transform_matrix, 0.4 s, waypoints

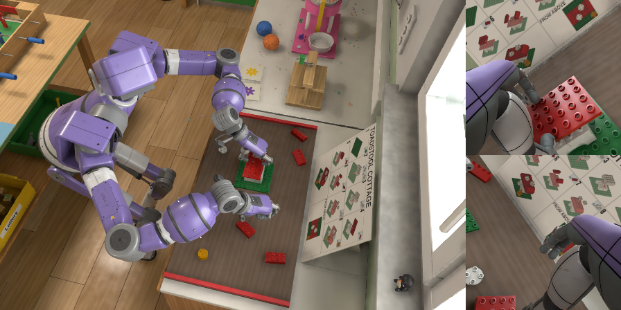R 600 -203 129, 0 0 -100, 87 49 0, 76, tips 15 1 124, 24 93 125, 7 92 125, -10 40 66. L 549 24 79, 4 -1 -100, -100 5 -4, 30, tips 16 -17 108, 16 -78 108, 6 -45 62, -10 -43 56. Base. Camera 664 -801 1290, -13 56 -81, 97 24 0
right matrix: -0.495 0.869 0.002 0.600 0.869 0.495 0.003 -0.203 0.002 0.003 -1.000 0.129; gripper: 0.076; thumb: 0.015 0.001 0.124; index: 0.024 0.093 0.125; middle: 0.007 0.092 0.125; ring: -0.010 0.040 0.066
left matrix: -0.048 -0.998 0.040 0.549 -0.999 0.048 -0.005 0.024 0.003 -0.040 -0.999 0.079; gripper: 0.030; thumb: 0.016 -0.017 0.108; index: 0.016 -0.078 0.108; middle: 0.006 -0.045 0.062; ring: -0.010 -0.043 0.056
base: 0.000 0.000 0.000

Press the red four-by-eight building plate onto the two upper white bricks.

right matrix: -0.495 0.869 0.002 0.600 0.869 0.495 0.004 -0.203 0.003 0.004 -1.000 0.129; thumb: 0.015 0.001 0.125
left matrix: 0.009 -0.999 0.038 0.549 -1.000 -0.009 -0.003 0.019 0.004 -0.038 -0.999 0.068; gripper: 0.015; thumb: 0.017 -0.025 0.105; index: 0.018 -0.068 0.105; middle: 0.006 -0.045 0.063; ring: -0.010 -0.042 0.056
